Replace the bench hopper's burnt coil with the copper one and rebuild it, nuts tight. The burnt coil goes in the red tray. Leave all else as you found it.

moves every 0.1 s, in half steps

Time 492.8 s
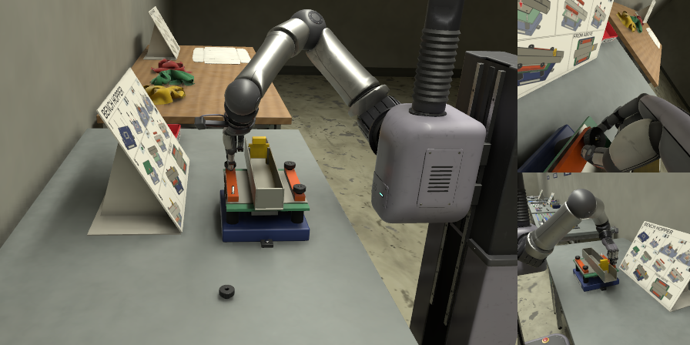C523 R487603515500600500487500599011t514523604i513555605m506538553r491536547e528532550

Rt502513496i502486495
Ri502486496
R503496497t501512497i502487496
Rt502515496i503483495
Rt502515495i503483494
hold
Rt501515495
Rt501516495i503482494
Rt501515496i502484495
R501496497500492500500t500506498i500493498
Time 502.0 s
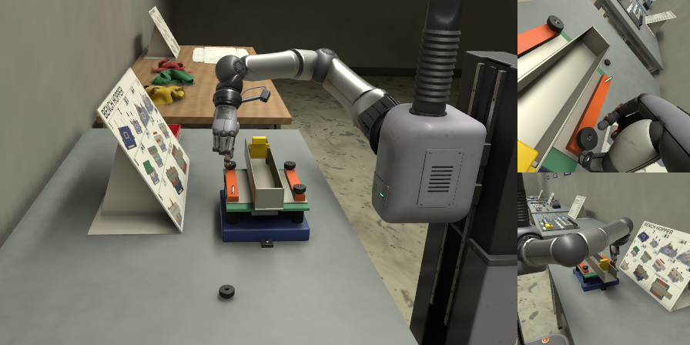C523 R486600516501600502500502400020t513517604i513562605m506536562r492534556e544559582

R504508494496344499500
R507514496496344499500
R509516495498344501500
R507512496498376501500
R503506497500424500500
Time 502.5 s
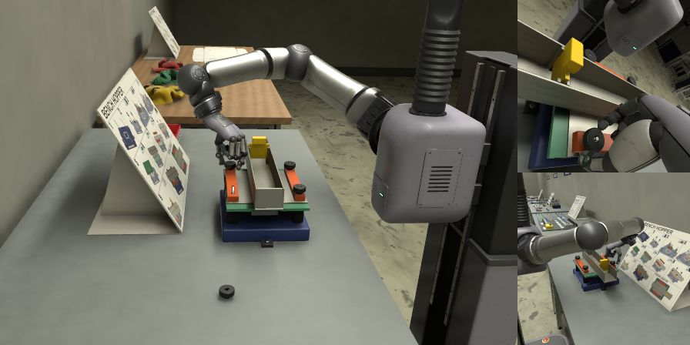C523 R487603515500600500586500450020t513517604i513562605m506536562r492534556e525555567

R502502499
hold
hold
hold
R501498497500502500500t500505500i500496500
R501498497500506500500
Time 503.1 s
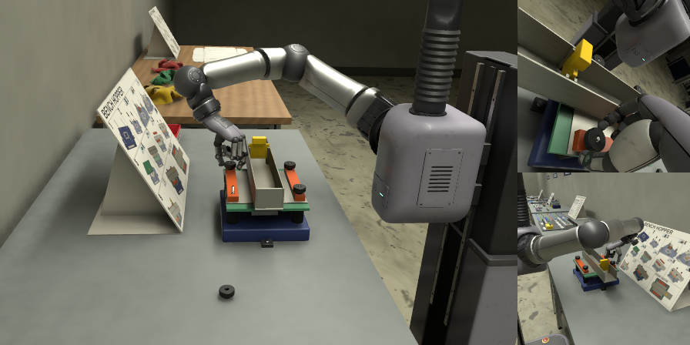C523 R487603515500600500590500456017t513519604i513560605m506536562r492534556e523554565

R502498499500514500500
R502500499500526500500t500504500i500496500
R504498499500564500500t500499500e535512541
R504498499500606500500t501500500i500498500
R504498499500638500500t503520494i503482494m500500499r500500499
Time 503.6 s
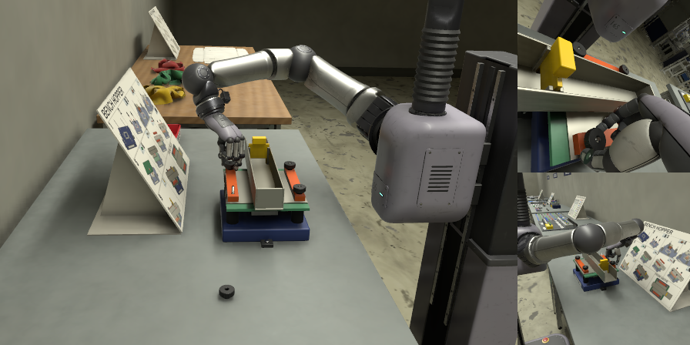C523 R487603515500600501564501423013t513520604i513557605m506536562r492534556e528555571

R504498499500650500500t505539482i507466482m500500497r500500497
R501498497500654500500t507546471i509458471
R501498497498654501500t507542474i508460473m500500497e596544561
R501496496496648501500t507540477i508462476m500500497r500500498
R500496494496642501500t507534482i507464480r500500498
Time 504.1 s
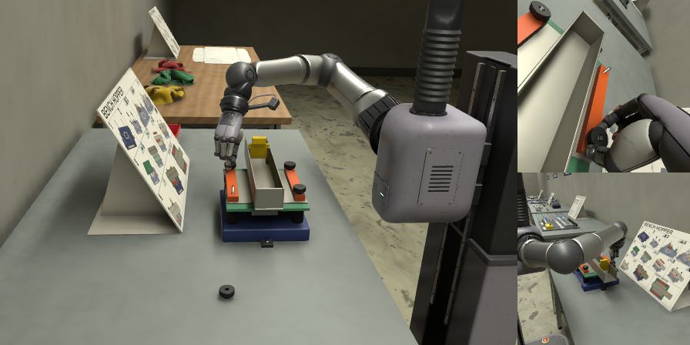C523 R487603516500600501461501408008t511526603i513556605m506536558r492534552e548562585

R500496494498636501500t506530486i505467484m500500497r500500498
R500496494498636501500t506527488i505471487r500500498
R499496496499638503500t505521492i504476491m500500497r500500498e488474489
R499498496501642502500t505518494i503480493r500501498
R499498498501646502500t504515496i503483495m500501498r500501498e440414446
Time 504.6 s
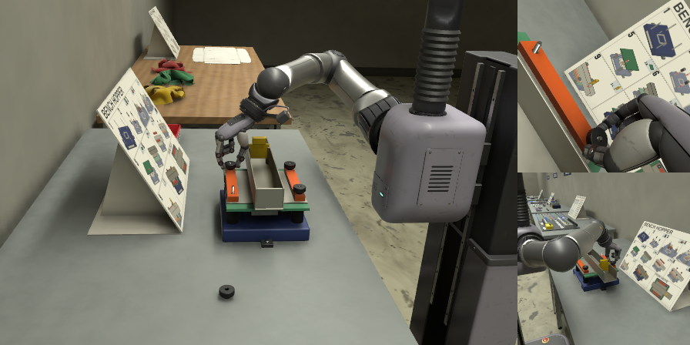C523 R487603515501600500402501482009t513525604i513557605m506536554r492535549e550560585

R499496498501650502500t503514496i503484495
R499498498501654502500t503517494i502480493r500501498
R499498498503656501500t503520493i503477492
R499498498504656501500t503523491i504475490r500501499
R502496499504656501500t502524491i505474490
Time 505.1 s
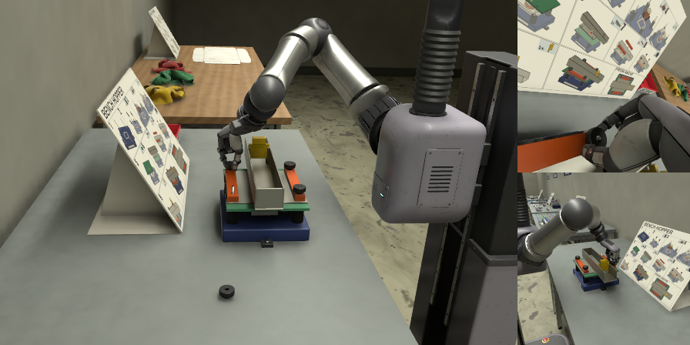C523 R487603515501600499440501580010t514524604i512556605m506537553r492536547e534538564

R504496499503638501500i505475490e453452391
R504496499503592501500t501523491i504477491
Rt501521492i504479492
Rt501519493i504481493
Rt501518494i503482494
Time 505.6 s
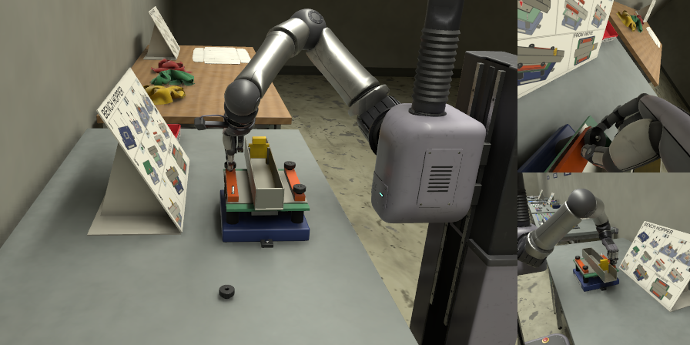C523 R487603515500600500487500599010t514524604i514556605m506537553r492536547e528532550

hold
Rt500517495i501483494
R503498497500490500500t500507498i501493498
R503498497500478500500t500499500i502500500
R501494497500440500500t500498500i502502500
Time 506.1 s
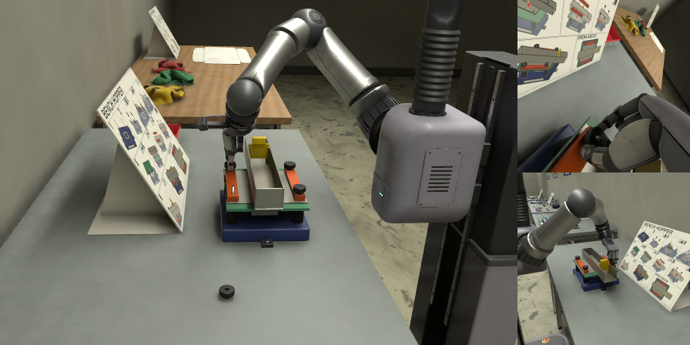C523 R487603515500600500480500598012t515523604i513558605m506537553r492536547e529532551

R499490498500398500500t499497500i501503500e544512568
R496484499500366500500t500496500i501503500e561530600
R495480497500350500500t500497500e572556622
R495482497499346503500t500497500i500501500e578582628
R499488496499346503500t499497500i499500500m500499504r500499504e579608623
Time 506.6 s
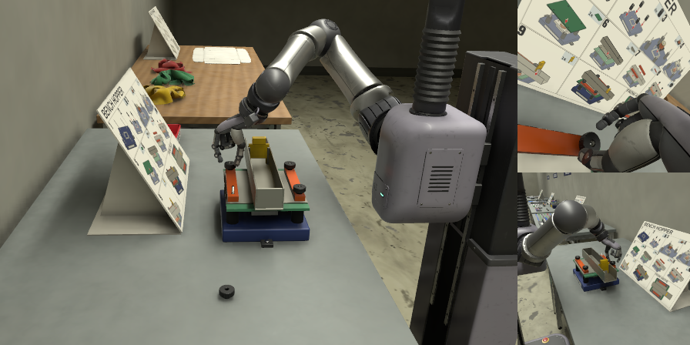C523 R486600515501600499408501539018t514518604i514561605m506537553r492536547e541539570

R501494497501350502500t499498500m500499506r500497505e571622605
R501496497501354502500t499499500i499501500m499499507r500498506
R499498498501358502500t499500500i499501500m499500505r500499505
R497498499499360503500m500500504e521578533
R497498499499362503500r500500502
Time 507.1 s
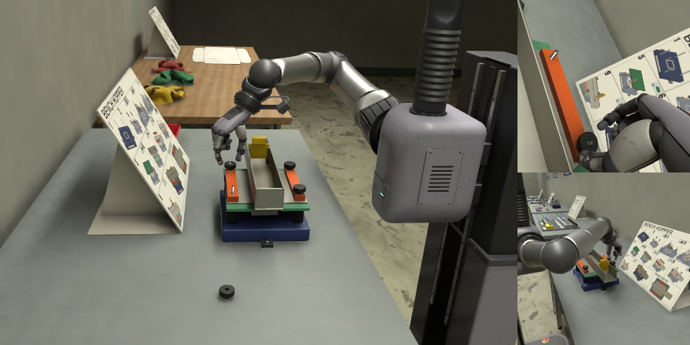C523 R486600515502600500415502448019t513517604i513561605m505536561r492534554e551561586

R498500501499362503500
R498498501499360503500r500500501
R499498498499354503500
R501498496496348501500
R503506495496344499500
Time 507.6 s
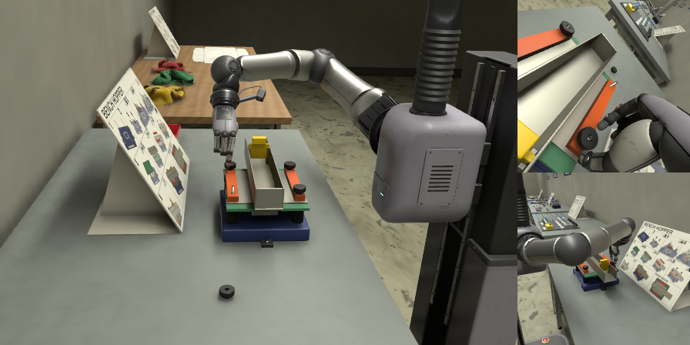C523 R486600516500600502511502401019t513517604i513562605m506536562r492534555e542559581

R504512494496344499500
R507516496497344499500
R507514496498356501500
R505508496498400501500
R504504499500446500500
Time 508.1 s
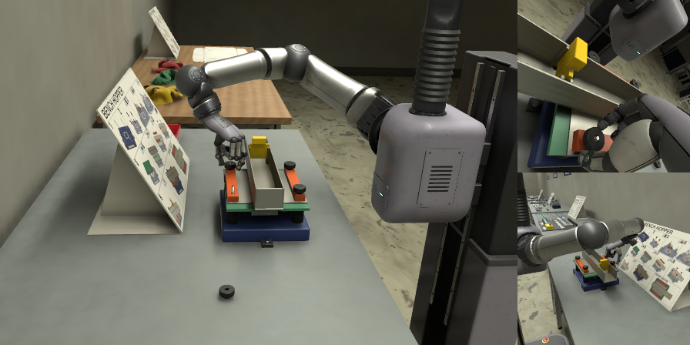C523 R487603515500600500588500453019t513517604i513562605m506536562r492534555e525554566

R504500499
hold
R501500497500500500500
Rt500501500
R502498499500502500500t500505500i500495500
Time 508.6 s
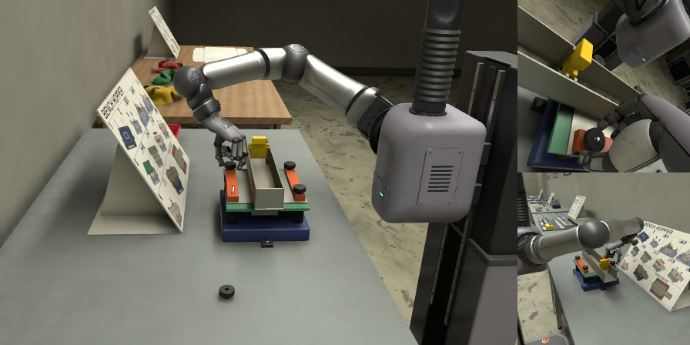C523 R487603515500600500590500457019t513517604i513561605m506536562r492534555e523554565

R502498499500506500500
R502498499500510500500t500505500e505508509
R501498497500518500500t500501500i500499500
R502500499500544500500t501515496i502486496m500500499r500500499
R502498499502582499500t503532486i505470486m500500497r500500497
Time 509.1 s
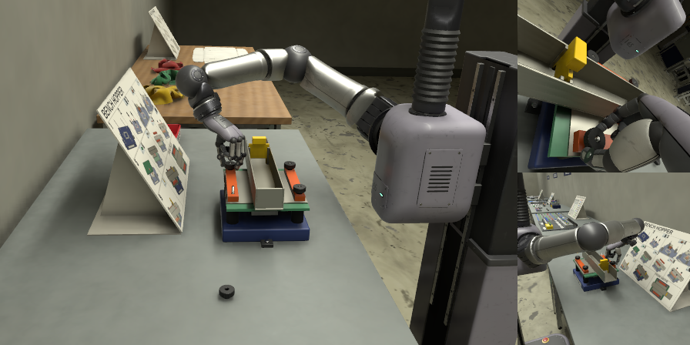C523 R487603515500600500582500443011t512522604i513555605m506536562r492534555e525555567

R504498499500612500500t506543475i508461475
R504498499500630500500t507540477i507463476m500500497
R504498499500636500500t508540478m500500497r500500498
R503496497500638500500t508537481i506465480r500500498e591536565
R503496497498638501500t508532485i505469484m500500497r500500498
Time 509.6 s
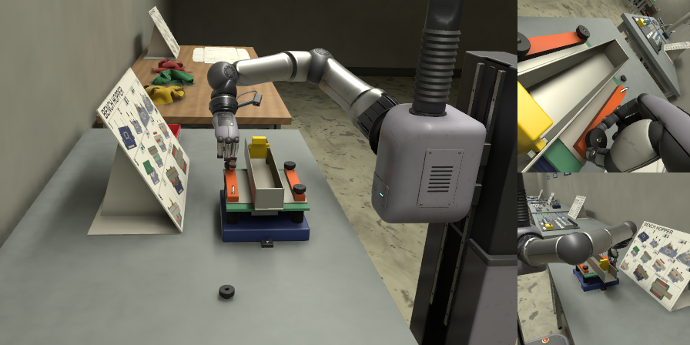C523 R487603516501600501503501400008t509524604i514555605m506536557r492534551e541559580

R501498497499636503500t508527489i504474489r500500498
R501498497499636503500t508521492i502479492m500500497r500500498
R501498496499636503500t508517494i502483494r500501498
R503498495499638503500t505513496i502486496r500501498
R503496495499638503500t504511497i502487496m500501499e495470491
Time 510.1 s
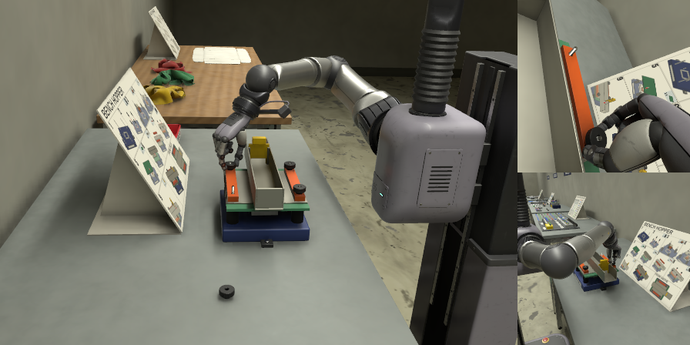C523 R487603515501600501418501443010t512524604i512556605m506536554r492535548e552564587

R501496496499638503500t503514496i502484495r500501499
R501498497501638502500t505519494i504479493m500501499r500501499
R502496499501610504500t506524491i505474490
R502496499501568504500t506526490i505472488r500501499
Rt507527489i505471487
